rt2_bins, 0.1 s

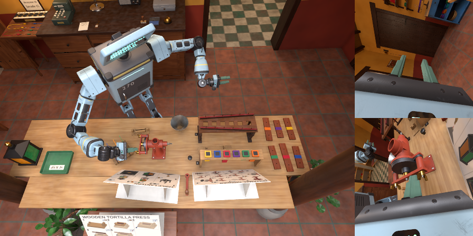R 477 -245 189, 13 81 -58, 69 -49 -53, 0. L 401 645 181, 48 88 2, 0 3 -100, 42. Base. Camera 1105 -272 1454, -44 26 -86, 58 81 -5

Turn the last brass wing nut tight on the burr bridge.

0 129 127 129 128 128 128 254 128 128 128 128 128 128 159 128 128 128
